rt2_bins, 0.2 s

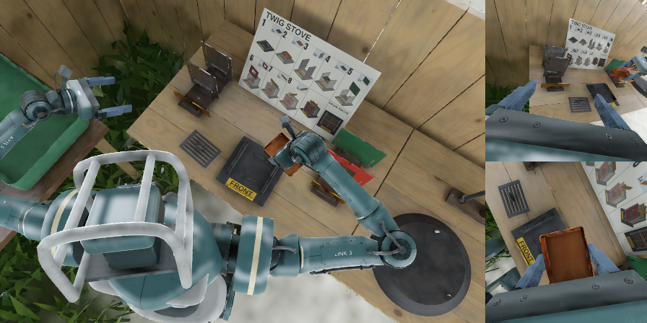R 370 -264 170, 29 24 -93, 77 -64 7, 79. L 431 228 275, 54 -70 -47, -74 -66 14, 110. Base. Camera 7 -187 1122, 31 4 -95, 15 -99 1

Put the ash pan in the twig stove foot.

0 125 154 99 127 128 149 94 128 128 128 128 128 128 0 128 128 128
